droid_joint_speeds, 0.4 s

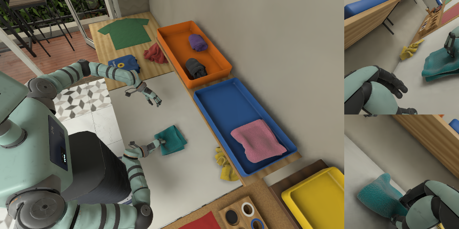R joints 56 33 -89 105 5 -95 138, 487 -36 799, 55 11 -83, 83 3 55, 7, tips 14 33 102, 18 52 105, 4 52 105. L joints 42 59 -39 105 86 -48 9, 529 172 902, 13 -24 -96, -69 68 -26, 29, tips 12 -19 104, 18 -60 106, 3 -60 105. Torso joints 244. Base. Camera 405 -358 1696, 21 46 -86, 92 -39 1

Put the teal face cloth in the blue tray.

[0.01, 0.01, 0.01, 0.02, 0.01, 0.00, -0.01, 1.00, 0.001, 0.016, -0.008, -0.002, -0.012, -0.004, 0.000, -0.005, -0.001, 0.00, 0.00, 0.00, 0.00, 0.00, 0.00, 0.00, 0.64, 0.000, 0.000, 0.000, 0.000, 0.000, 0.000, 0.000, 0.000, 0.000, 0.000, 0.000, 0.000, 0.000]
